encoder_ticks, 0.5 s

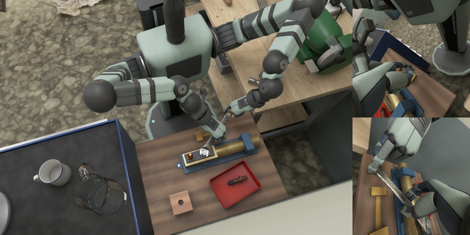R joints 136 21 74 126 53 2 -17, 404 14 81, 4 1 -100, 80 60 4, 24, tips 12 20 105, 20 56 106, 5 56 106, -8 35 49. L joints 149 41 51 121 41 -49 -104, 358 133 88, 5 19 -98, 28 94 20, 0, tips 28 -66 79, 25 -93 102, 5 -34 54, -8 -32 49. Torso joints 639. Base. Camera 664 -186 937, -40 9 -91, 35 93 -6
3600,2292,2886,3485,2648,2075,1859,24,12,20,105,20,56,106,5,56,106,-8,35,49,3738,2516,2629,3424,2515,1493,869,0,28,-66,79,25,-93,102,5,-34,54,-8,-32,49,639,0,0,2048

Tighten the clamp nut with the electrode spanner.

3598,2289,2884,3486,2647,2080,1861,9,12,29,104,20,50,105,5,50,105,-8,33,56,3738,2514,2626,3420,2519,1497,866,0,27,-66,80,21,-75,106,5,-34,54,-8,-32,49,639,0,0,2048
